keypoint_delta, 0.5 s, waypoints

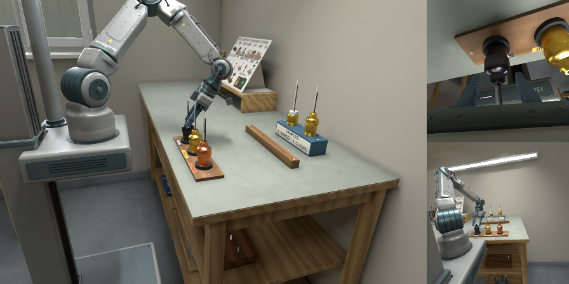R -84 334 993, -53 84 -5, 10 0 -99, 58. Base. Camera 432, 1 39 92, 100 -2 0

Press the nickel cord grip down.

R495495501509505470505506528 B500500500
